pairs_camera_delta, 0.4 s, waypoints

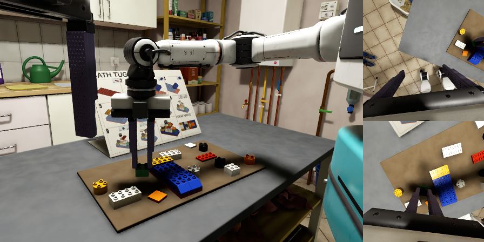R -96 101 574, -3 96 27, 100 1 9, 25. L -138 23 219, -3 96 26, 32 -24 92, 128. Base. Camera 318, 3 -97 -26

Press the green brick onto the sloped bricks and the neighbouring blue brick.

R: position x=+68 y=-17 z=-16 rotation rx=+0.2 ry=-18.9 rz=-5.5 grip=-25 | L: position x=+0 y=+0 z=+0 | base forward=+0 left=+0 turn_left=+0.0
